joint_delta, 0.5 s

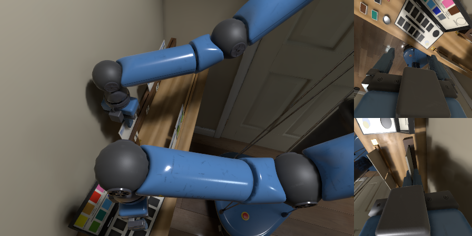R joints -14 46 44 -3 -92 -56, 661 -84 188, -3 -6 -100, 94 -34 0, 7. L joints -3 32 81 0 -114 3, 609 188 253, 0 0 -100, 0 -100 0, 94. Torso joints 845. Base. Camera 547 301 758, -8 -56 -82, -99 10 3

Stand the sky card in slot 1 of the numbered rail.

R507475525519519495493 B500500500
